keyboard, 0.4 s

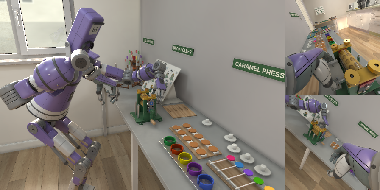R -152 339 829, 0 100 0, 86 0 51, 28, tips 15 25 124, 24 69 125, 6 68 125, -10 40 66. L 85 476 1205, -29 95 -11, -36 0 93, 75, tips 16 -3 124, 23 -93 126, 7 -93 125, -10 -43 56. Base. Camera 592, 0 35 94, 100 -1 0

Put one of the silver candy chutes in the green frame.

L> z5 thumb 0 10 0 index 0 -6 0 middle 0 -6 0
